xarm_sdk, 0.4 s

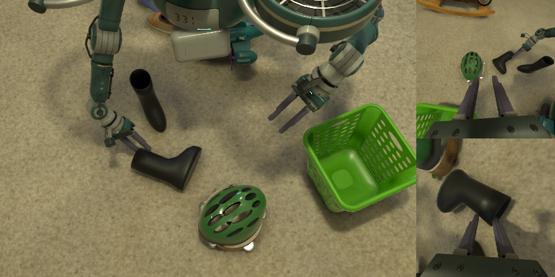R 281 -185 60, 14 51 -85, 27 -84 -46, 31. L 259 237 405, 39 -50 -77, -63 -76 17, 30. Camera 726 217 1344, -38 -14 -92, -23 97 -5
right.set_servo_cartesian([281.1, -185.4, 59.9, -151.3, -15.2, 9.8])
right.set_gripper_position(329)
left.set_servo_cartesian([259.1, 236.8, 404.8, 167.9, -37.8, -32.4])
left.set_gripper_position(322)

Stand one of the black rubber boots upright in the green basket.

right.set_servo_cartesian([281.4, -184.9, 59.9, -151.5, -15.1, 9.5])
right.set_gripper_position(283)
left.set_servo_cartesian([259.2, 237.2, 404.9, 167.9, -37.8, -32.4])
